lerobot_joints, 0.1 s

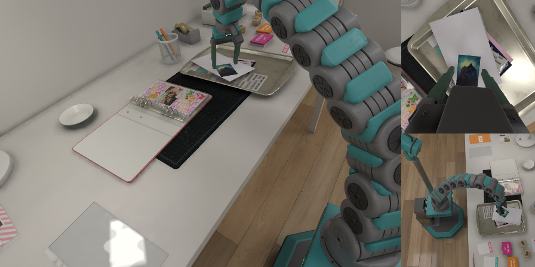R joints 44 9 -12 9 19 32 17, 610 -241 793, 20 -17 -97, -65 -76 0, 67. Torso joints 215. Camera 187 410 1210, 48 -53 -70, -80 -58 -11
{"j1.pos": 44.1, "j2.pos": 9.1, "j3.pos": -12.3, "j4.pos": 9.2, "j5.pos": 19.0, "j6.pos": 32.5, "j7.pos": 16.6, "grip.pos": 84, "t1.pos": 214.5}

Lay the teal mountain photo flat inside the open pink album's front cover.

{"j1.pos": 43.9, "j2.pos": 8.9, "j3.pos": -12.4, "j4.pos": 9.7, "j5.pos": 19.1, "j6.pos": 32.1, "j7.pos": 16.7, "grip.pos": 84, "t1.pos": 214.5}
